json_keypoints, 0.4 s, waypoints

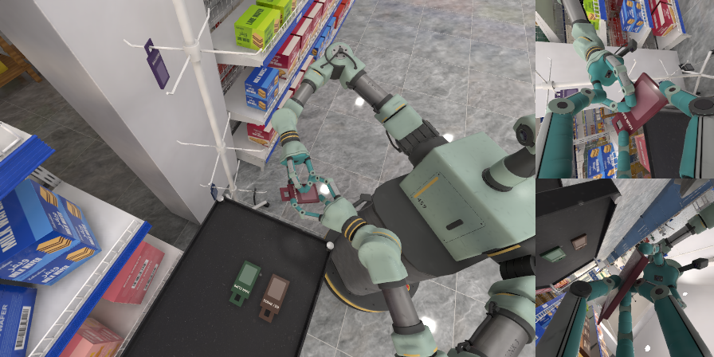R 443 -199 1041, 14 96 -23, -37 26 89, 6, tips 0 -15 147, 4 6 145, -9 6 144. L 431 -173 1063, 19 -91 -36, -60 18 -78, 89, tips 0 62 147, 33 -19 145, -50 -31 147. Camera 652 76 1678, -17 -47 -87, -94 35 -1
{"right": {"points": [426.0, -314.9, 1067.9, 447.5, -202.6, 1029.2, 437.9, -195.8, 1052.2], "thumb": [0.0, -14.9, 146.8], "index": [3.6, 5.9, 145.5], "middle": [-9.0, 6.2, 144.2]}, "left": {"points": [407.8, -63.9, 1106.6, 398.0, -163.2, 1020.5, 463.5, -183.4, 1105.8], "thumb": [0.0, 62.1, 146.6], "index": [32.7, -18.7, 145.4], "middle": [-49.5, -30.9, 146.6]}}

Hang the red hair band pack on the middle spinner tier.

{"right": {"points": [425.9, -315.1, 1068.0, 446.4, -202.0, 1032.0, 438.9, -196.7, 1049.8], "thumb": [0.0, -2.3, 140.9], "index": [-4.4, -6.1, 138.5], "middle": [-4.0, -0.8, 140.2]}, "left": {"points": [407.7, -63.7, 1106.7, 395.1, -162.1, 1016.7, 466.3, -184.1, 1109.6], "thumb": [0.0, 67.5, 146.5], "index": [38.5, -22.0, 145.4], "middle": [-54.7, -32.9, 146.6]}}
